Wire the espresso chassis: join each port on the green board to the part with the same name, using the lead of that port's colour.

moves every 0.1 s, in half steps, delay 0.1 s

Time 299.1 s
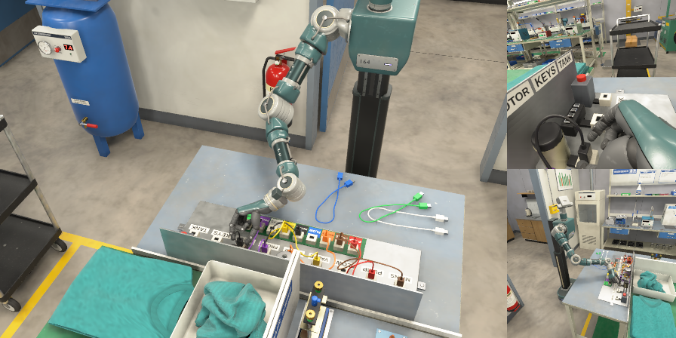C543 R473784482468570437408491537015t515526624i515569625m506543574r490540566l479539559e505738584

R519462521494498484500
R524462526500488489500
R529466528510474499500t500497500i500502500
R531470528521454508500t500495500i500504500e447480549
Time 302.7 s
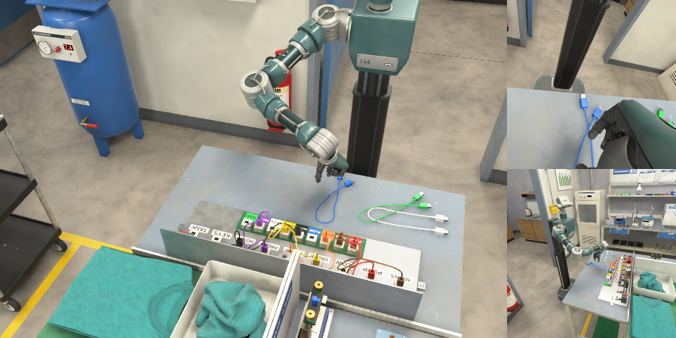C543 R542770533478598502571514569022t515521624i515572625m506543574r490540566l479539559e491711576

R540512529512424475500e530494467
R539514527510424475500e529474460
R540516526510424475500e529466460
R539518527507424475500e531470460
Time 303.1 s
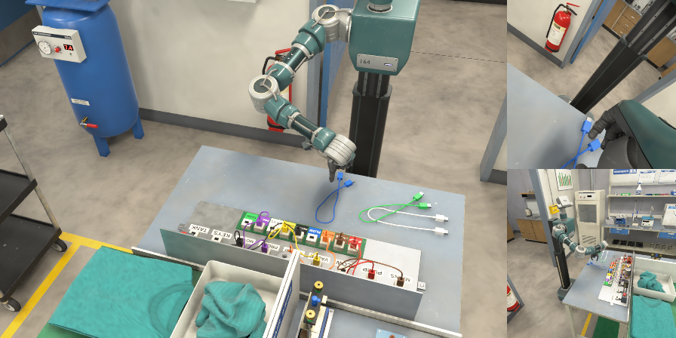C543 R551772538495600503526498597022t515521624i515572625m506543574r490540566l479539559e497711569

R537522526507422475500e534488469
R536526524502424476500e532492473
R534530523501426477500e531488474
R528530518498440483500e523492481
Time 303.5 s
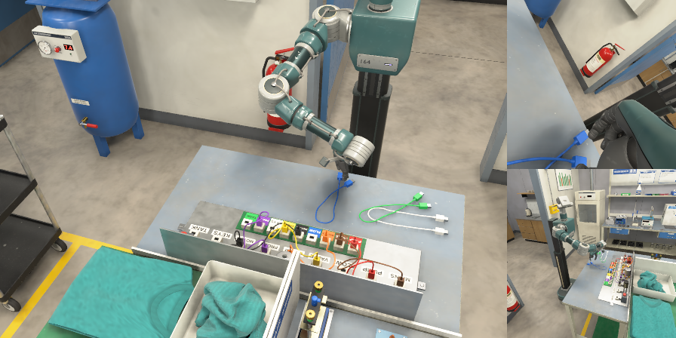C543 R559777544512599509465495594022t515521624i515572625m506543574r490540566l479539559e505706561

R521528514499458487500
R512524508499478493500
R506518503
R503510500499498499500
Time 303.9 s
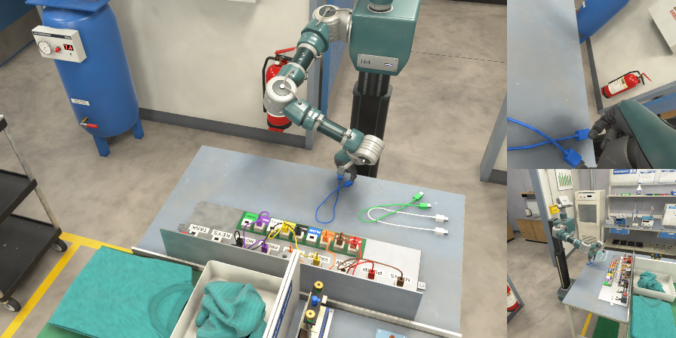C543 R563783546517598512442500581022t515521624i515572625m506543574r490540566l479539559e508707560

hold
hold
R503498503
R503500503
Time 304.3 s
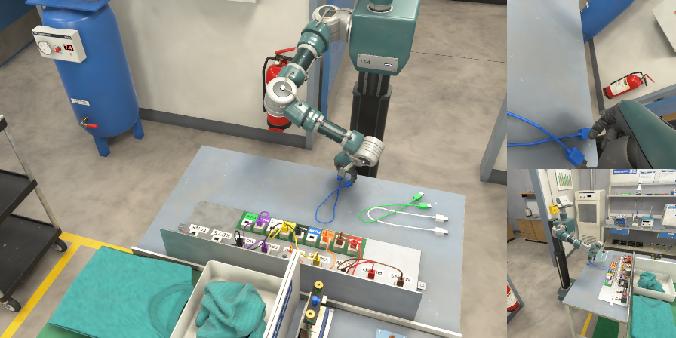C543 R563784546517598512441500581022t515521624i515572625m506543574r490540566l479539559e508708560

R506510503501504501500
R510524505501508501500t500501500i500499500
R510534505501508501500t500503500i500497500
R507532505t500501500i500499500
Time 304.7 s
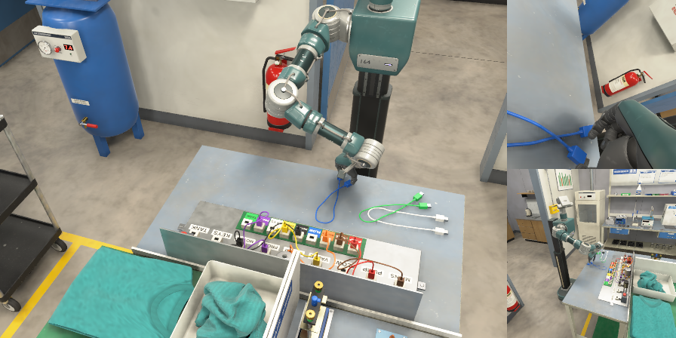C543 R564788547517598512445499583021t515522624i515572625m506543574r490540566l479539559e509711560

R504526502t500503500i500498500
R503518500t501507499i501493499m500500498r500500498l500501499
R501512501t501512498i501489498m500500497r500500497l501500497
R501508501t501512497i501488497m500500497l501501497
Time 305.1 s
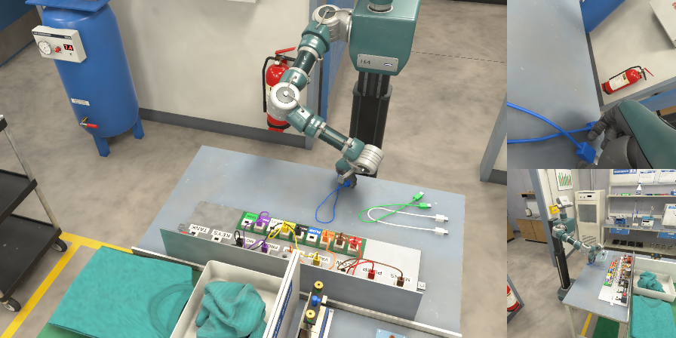C543 R564792547517598512445499584013t515527624i516567625m506543573r490541565l478539559e510713560

Rt499497501i499504501m500500502r500500502l500500501
Rt499493502m500500502r500500502l500500502
Rt499494501m500501503r500500502l500500503
Rt500504499i500495499m500501500l500500501
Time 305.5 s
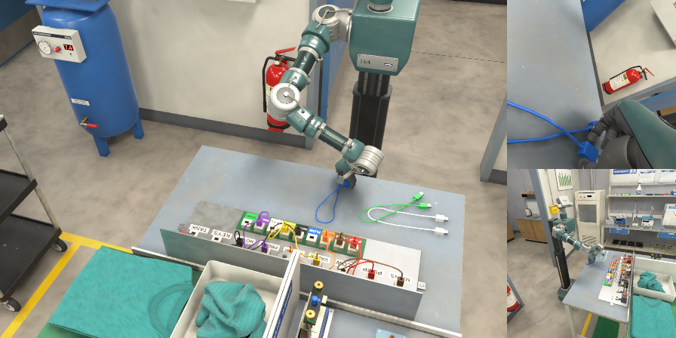C543 R564793547517598512445499583014t515527624i515568625m507543573r490540565l479539559e511713561

R503500503t501511497i501489497m500500497r500500497l500500498
Rt502514497i502487497l501500497
Rt501510498m500500497
Rm500500497r500500497l501501497
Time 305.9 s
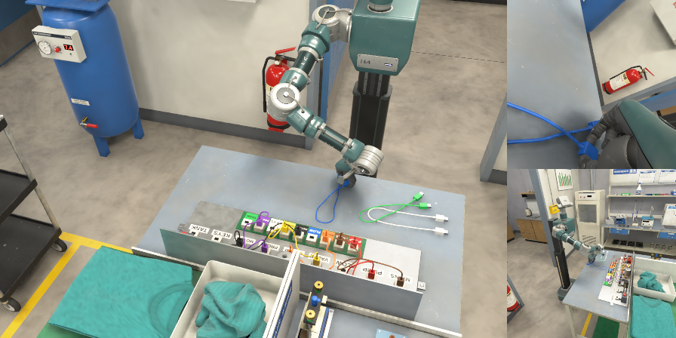C543 R564793547517598512445499583005t515533623i516561624m507544571r490540563l479539557e510713561

Ri501491498m500500497
Rt501509497m500500497r500500497l500500498
Rt501510497i501490497m500500497r500500497l500500498
hold
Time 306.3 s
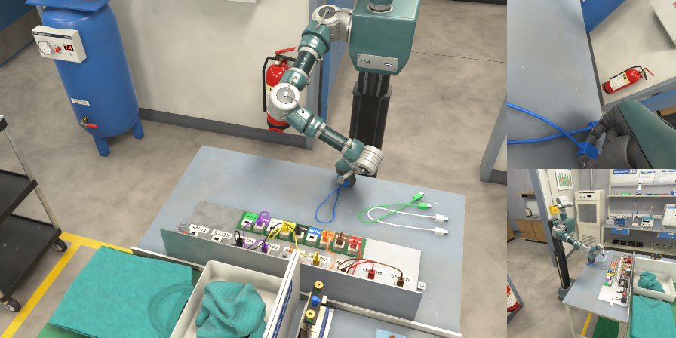C543 R564793547517598512445499584005t515533623i516561625m507544567r490540560l479540554e510713561

Rm500500497r500501497l500501498
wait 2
Rm500501498r499501499l500501499
hold
R501502501
Rr500502499
hold
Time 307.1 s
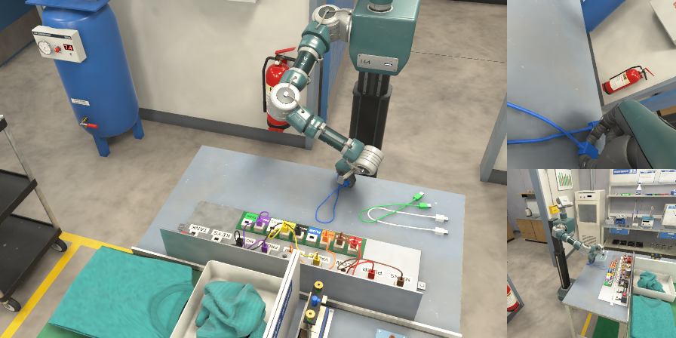C543 R564793547517598512445499583005t515533623i516561624m507545562r490543556l478542551e510713561

hold
R503496500
R503490497500502500500t501507498i501493498
R505482490500514500500t500506499i500494499
R505480485499532499500t500505499i500495499e486490505
R505482479499554499500t500504499i500495499m500500501r500499501
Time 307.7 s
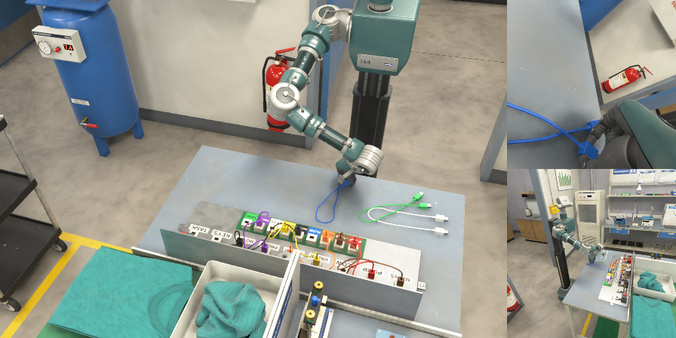C543 R564791546517598512448499585006t515533624i516561625m507545562r490543556l478542551e510713561

R505486476500568497500i501496498m500500502l500500501
R507490475502576496500r500499502
R508492473500578494500t501504499i501496499m500500502l501499501e463510531
R508494473499578496500l501499501e463506531
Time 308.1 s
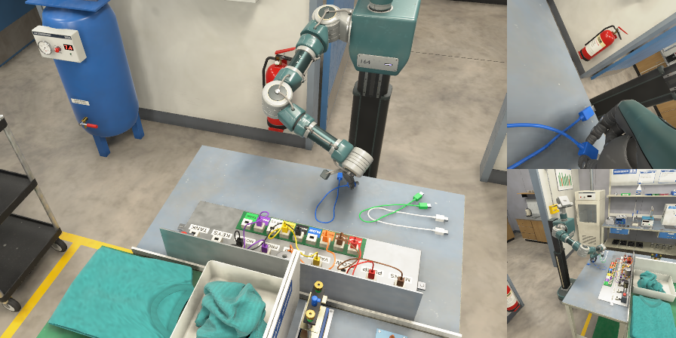C543 R565788541522597503489500599006t515532624i516562624m507545564r490542557l478542552e504713565

R508498473499576496500t500503499i500496499m500500502r500500501
R510500475499576496500i500496499l500500501
R510500475497576497500r500500501
R510502475497578497500e464508541
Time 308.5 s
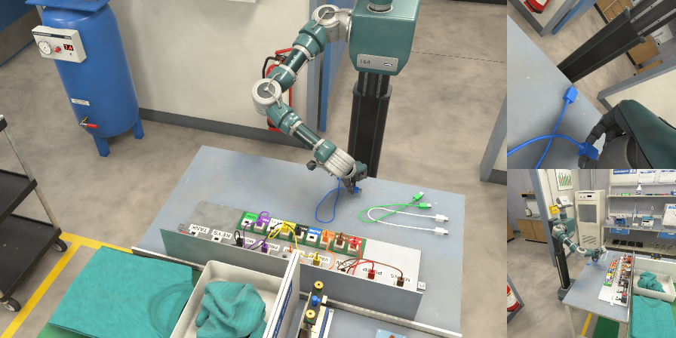C543 R567788535522597490542500591006t515532624i516562625m507544566r490542558l479541553e497715572

R511504474497578497500e467506541
R511506474497576497500e470504538
R511506474496576496500
R511512476496576498500
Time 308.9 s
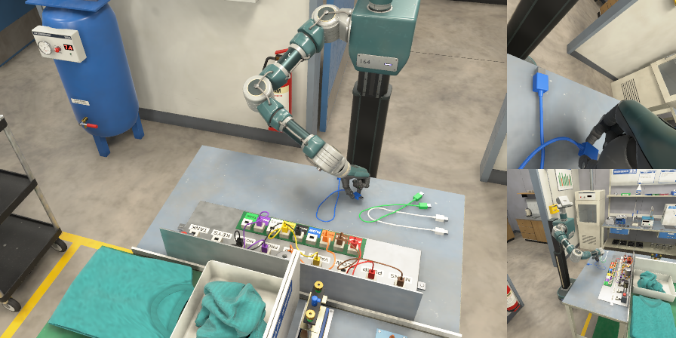C543 R568789529515596478583500555006t515532624i515562625m507545566r490542559l478541554e491717580

R511514479496572498500
R512514484496556498500t501504499m499499501
R509516489497538500500
R506514495497518500500
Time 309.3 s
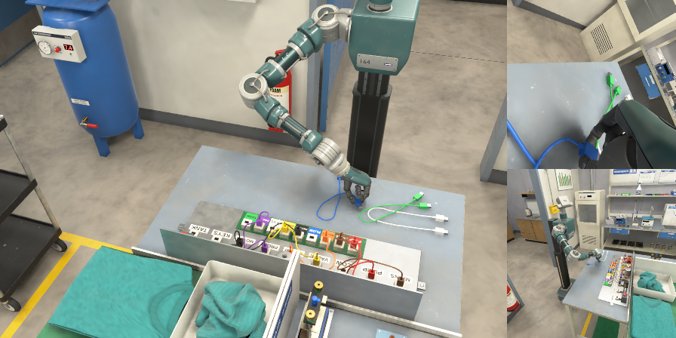C543 R569791524503596471600500510006t515532624i515562625m507544566r490542559l478541554e488718584

R503510500497506500500t501503500
R501506501490502501500
R501506504479500501500
R501508510463500501500
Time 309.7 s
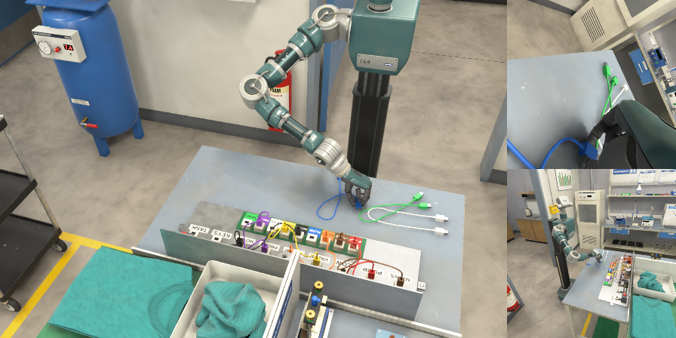C543 R570793523501595468600500501006t515532624i515562625m506543567r490542559l478541554e488719586

R502510511450500499500
R502510511445500499500
R501510510443500500500
R500510508452500501500
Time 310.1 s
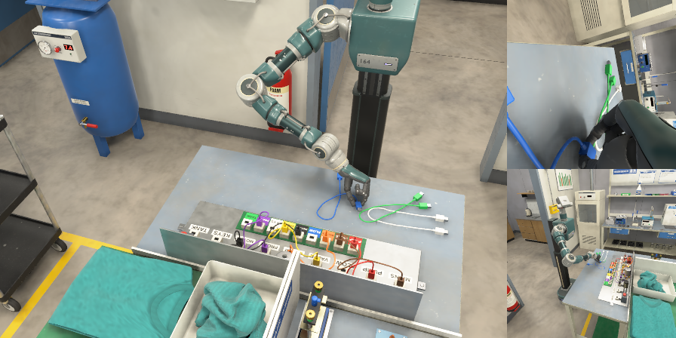C543 R570794523501581441600500501006t514532624i515562625m506543567r490542559l478541554e485726597

R500508506465500500500
R500504503482500501500t502504499
hold
hold
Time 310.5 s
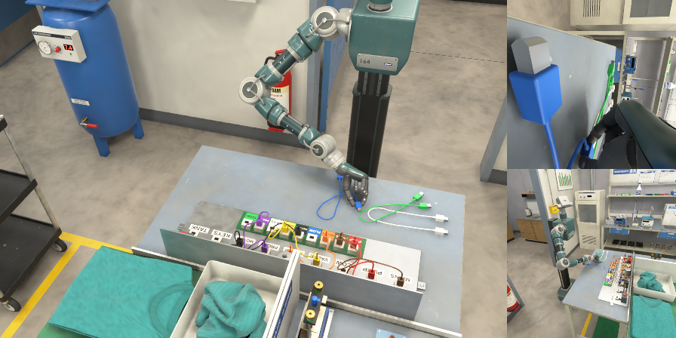C543 R570794524501564423600500501006t514532624i515562625m506543567r490542559l478541554e487736610

hold
R501498501t502508498i501492498
R501478501t502512496i502487496m500501499r500500499
R499450501503502500500t502513496m500501498r500500498l500500499
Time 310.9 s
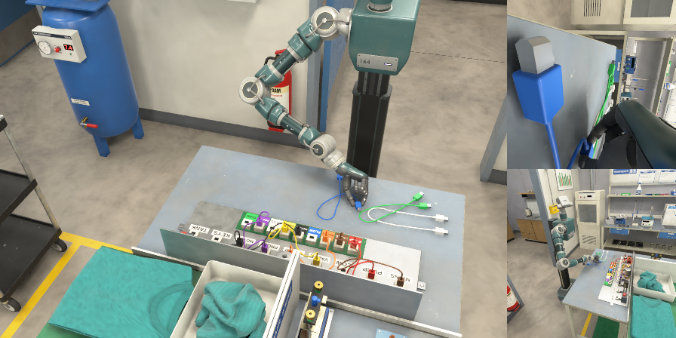C543 R570794524501563423600500501005t515532624i515562625m506543567r490542559l478541554e487736611

R489412500514516498500i502487496m500500497r500501498l500501498
R480388499530532497500m500501497
R477388499543546493500r499501499
R478406496550554489500
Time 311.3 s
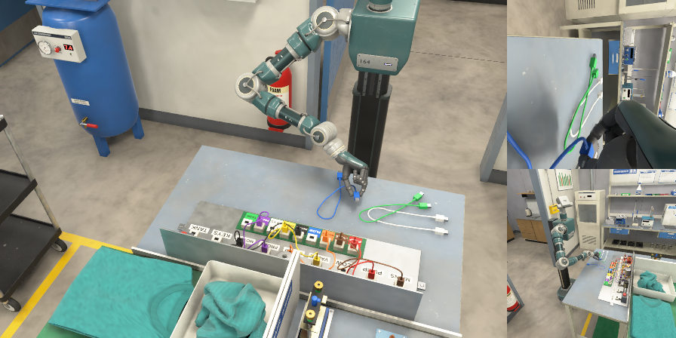C543 R567779524494571430600499490005t515533624i516561625m506544564r490543557l478542552e484732610

R476424495552558485500
R475430493552558480500
R473436495548558472500
R473438495544558468500
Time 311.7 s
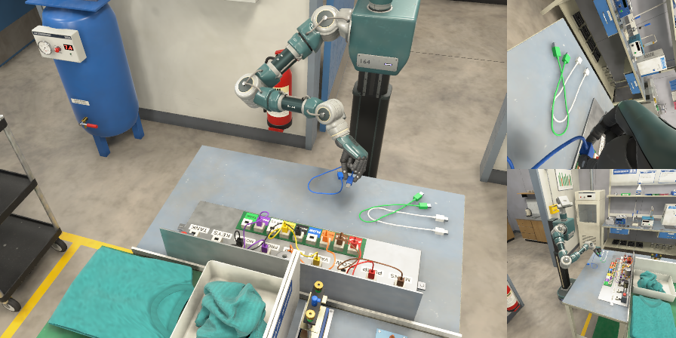C543 R561763524482592464588499453005t515533624i516561625m506545563r489543557l478542552e485729602

R472438496541558465500
R472436496537558460500
R469434496533558456500
R469430496527558453500
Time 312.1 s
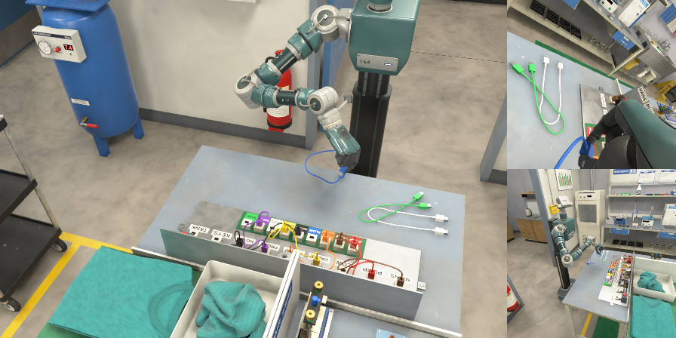C543 R555750524498600498561499421005t515533624i516561625m506545563r489543557l478542552e484726598

R470416497523556451500
R472402499518556451500
R480384496512548457500
R487372495507538463500e485464492
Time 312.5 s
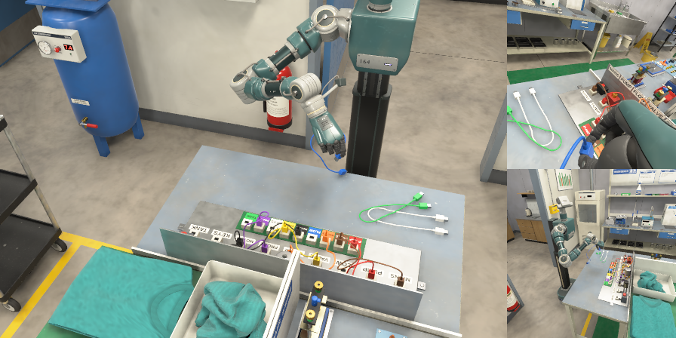C543 R549730523538592507520499402005t515533624i516561625m506545563r489543557l478542552e480722602

R499364493503530468500e490456474
R504362496501528469500
R506364500501524472500
R498364504500522476500
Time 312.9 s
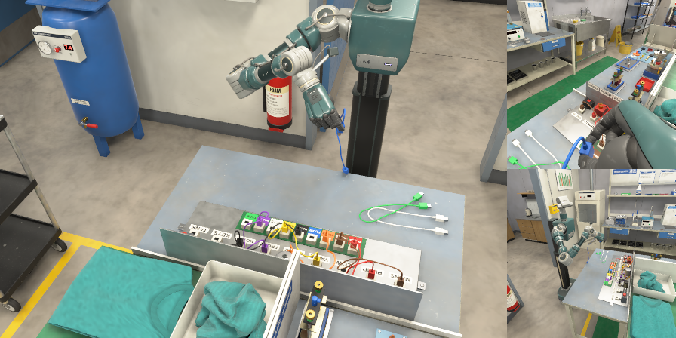C543 R549706521556583500500499400005t515533624i516561625m506545563r489543557l478542552e479715598

R481368515498522483500
R459376527499522490500
R432396541500520497500
R410418550501518504500
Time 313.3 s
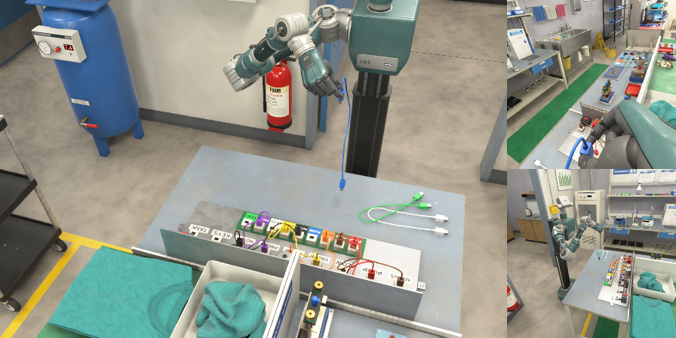C543 R545679523565575489484500401005t515533624i516561625m506545563r489543557l478542552e477703593

R393444555502516509500
R386462559502512511500
R383478559504510513500
R383490559505510514500
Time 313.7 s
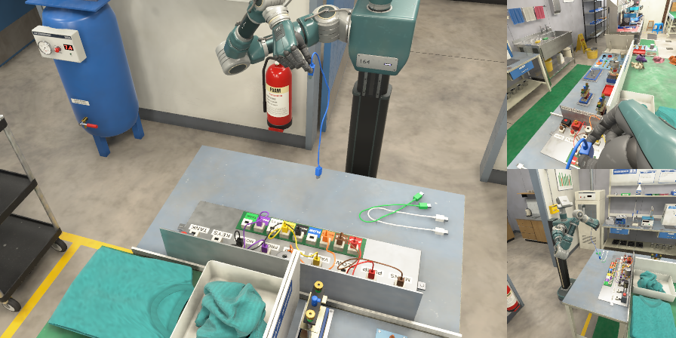C543 R523666534561578483473500404005t515533624i516561625m506545563r489543557l478542552e470695605

R382502557505510514500
R382514557505508514500
R380524556505510514500
R387532552505510514500
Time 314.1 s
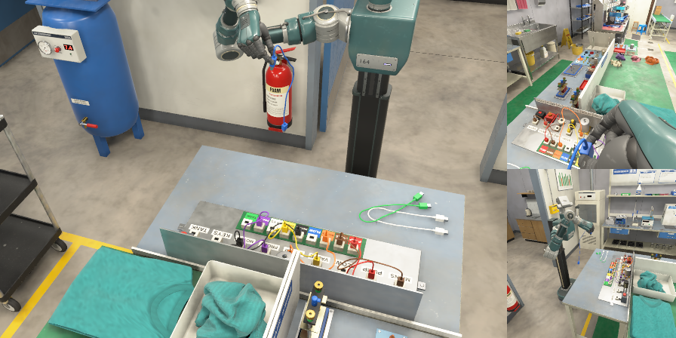C543 R495667547551584482466500406005t515533624i516561625m506545563r489543557l478542552e467692630

R411534542505510512500e508474609
R437532529504508507500e512472587
R452528519501508507500e509502546
R454532518501508507500t500513496r500500499l500500499e505542506
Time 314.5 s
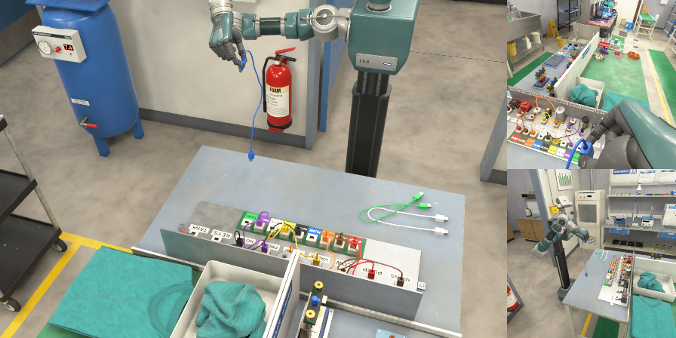C543 R478673554545587481461500408005t515533624i516561625m506545563r489543557l478542552e468689645

R444556519503512506500e508586482
R436588519504520504500
R451616509501530501500
R482630495500538497500
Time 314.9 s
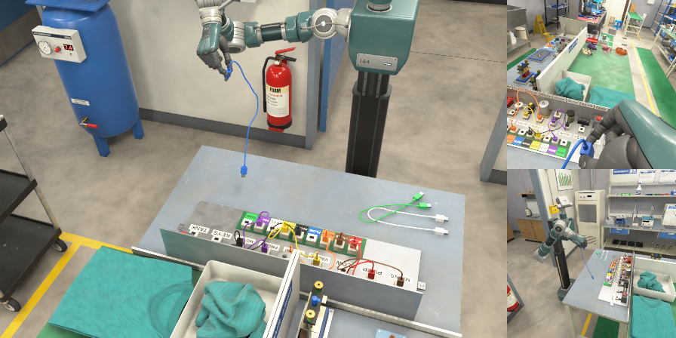C543 R466685558539589478453500412005t514533624i516561625m506545563r490543556l478542551e470703644

R518632475497544494500
R541626459495548494500
R559614449492548494500
R569606442492546494500
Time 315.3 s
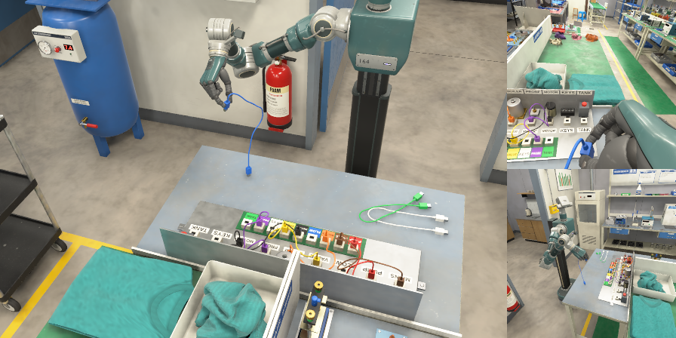C543 R466711553534588466429500429005t514533624i516561625m506545563r490543556l478542551e480728644

R578594434493542495500
R582586427493540495500
R587574420493542495500e550562430
R591564416492544497500e572574401
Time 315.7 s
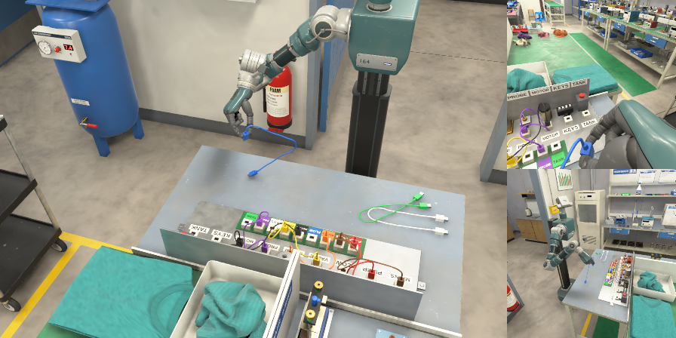C543 R483733538523584451410500457005t514533624i516561625m506545563r490543556l478542551e493745636

R593554412492546497500t502512496e588570386
R593552409492546497500e595556385
R593548406492546500500e597540387
R593548406492548500500e602528390
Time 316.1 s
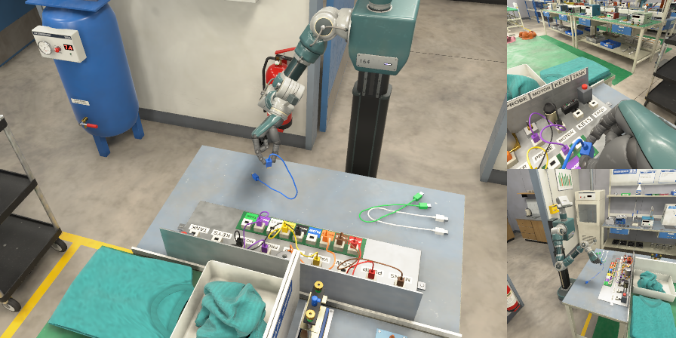C543 R499743521510581443401501484005t514533624i516561625m506545563r490543556l478542551e507755618

R592548405490548501500e594510395
R589554405491546502500e590496400
R580566410491540502500e590490415
R573580417493534501500e589488429
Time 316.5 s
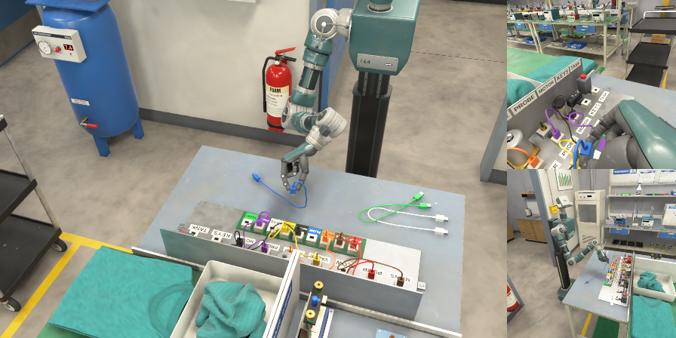C543 R516754501489578438401500517005t514533624i516561625m506545563r490543556l478542551e526758596

R552586436496524501500e568490453
R531584457e544494474
R512568478500504500500e520498492
R506550492e500498497
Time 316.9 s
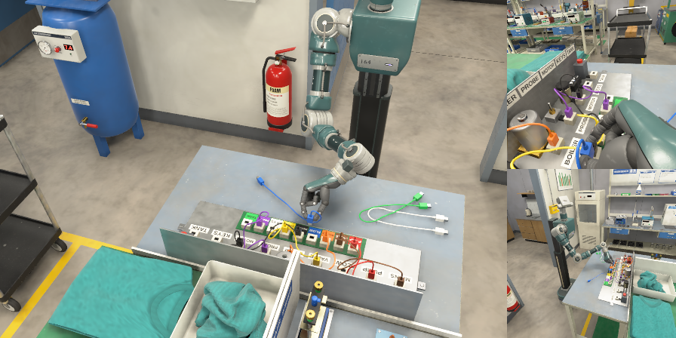C543 R528772487477575438406499534005t514533624i516561625m506545563r490543556l478542551e542756585

R501528499e490496498
hold
hold
hold
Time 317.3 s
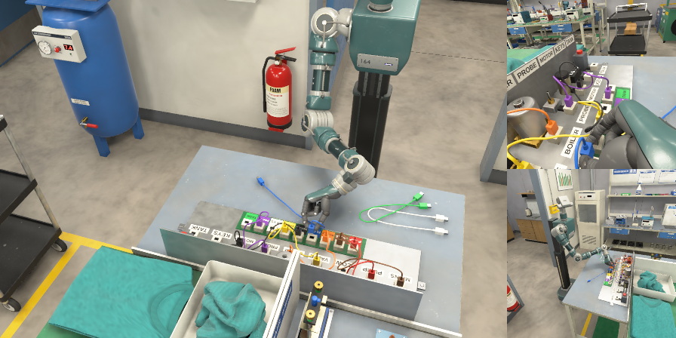C543 R528777486477575438406499534005t514533624i516561625m506545563r490543556l478542551e540755585

hold
R506502500493504498500
R508506500486508499500t502514496
R508512500489506500500
R504512502
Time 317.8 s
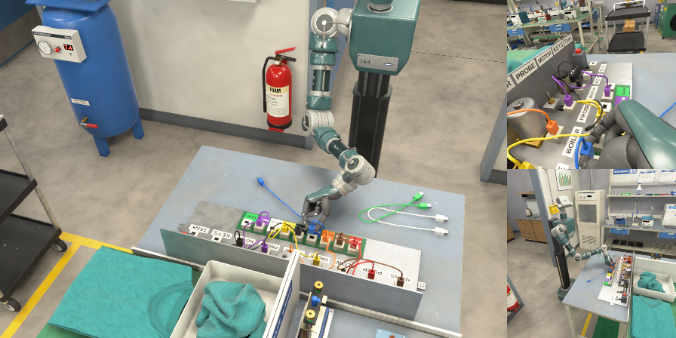C543 R528778486476573435407502537005t514533624i516561625m506545563r490543556l478542551e541756586

R501512501
R501512501
R501512501
R503510500
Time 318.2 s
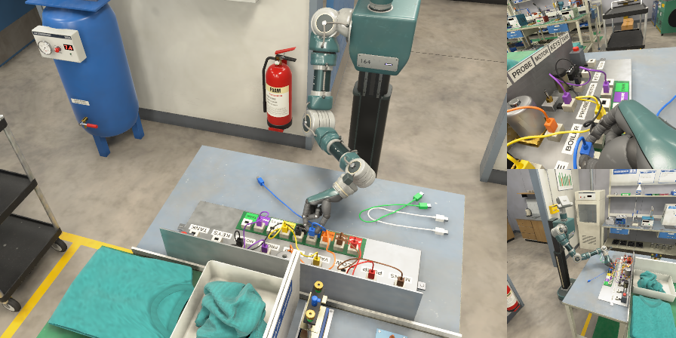C543 R528781486476571434407503537005t515533624i515561625m506545563r490543556l478542551e542756587

hold
hold
hold
hold
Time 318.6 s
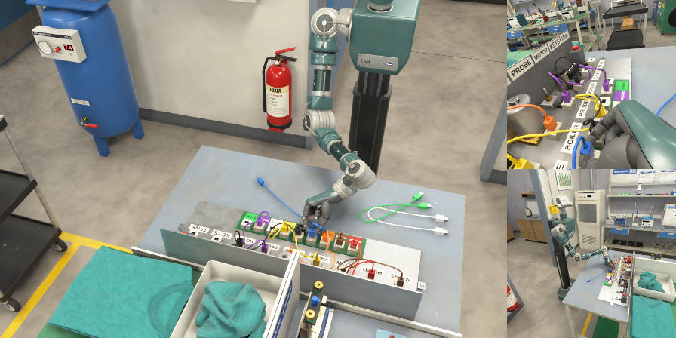C543 R528781486475571434407503537005t515533624i515561625m506545563r490543556l478542551e542756587

R503504503
hold
R503506500t501518494i503481493
R503510500501500501500t503530487i506471486m500500501r500500501l501500501
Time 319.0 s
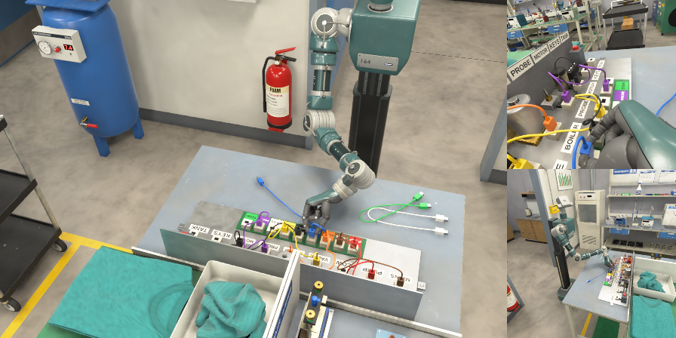C543 R528782486475571434407503537005t515533624i515561625m506545563r490543556l478542551e542757587

R504516502t504535482i507466481
R506518503503500503500t504536482i507465481l501500500e494498497
R506522503503500503500m500500499r500500499e489496494
R504524502503500503500e489496494
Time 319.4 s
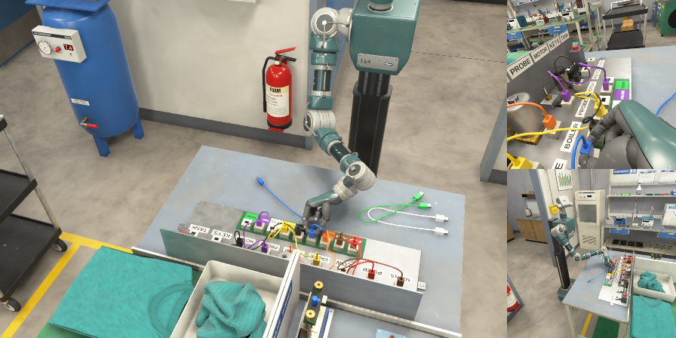C543 R529783486474571434407501537003t516535624i516561625m506545564r490543557l478542552e542756587

R504526502503500503500e490496495
R506524503
R506528503504500502500
R506530503
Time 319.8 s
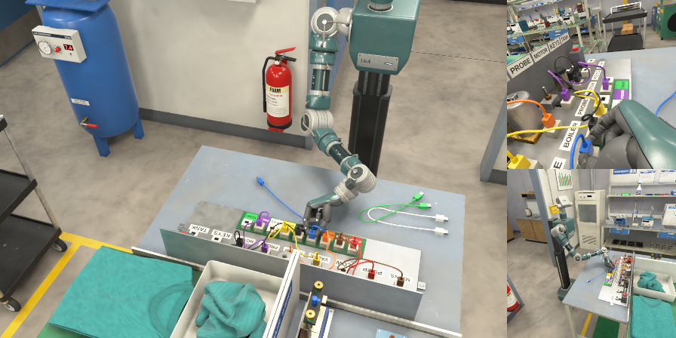C543 R529784486472570434407499538003t517535623i517561625m506545563r490543556l478542551e540755585

R504530502506500500500
R504530504
hold
hold
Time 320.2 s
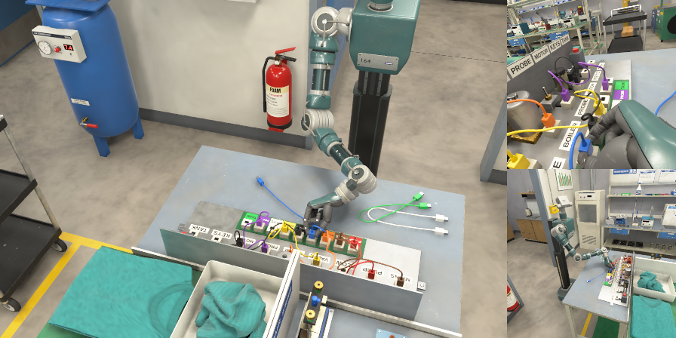C543 R529785486471569434407497538003t518535623i517561625m506545563r490543556l478542551e540755585

R503526503
R503512500
R501498499
R501492499
R503490500
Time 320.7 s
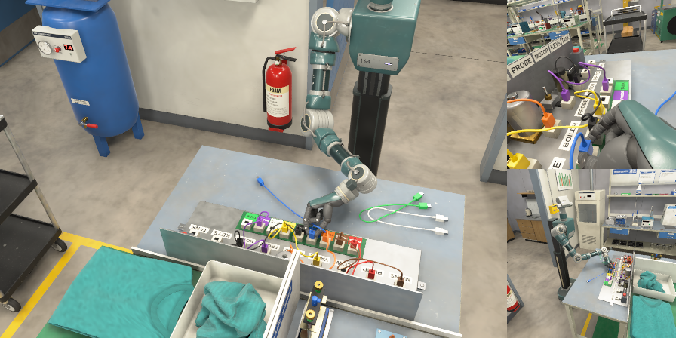C543 R529784486472571435407497537003t517535623i516561625m506545563r490543556l478542551e540755585

Rt504534482
hold
R504492502
hold
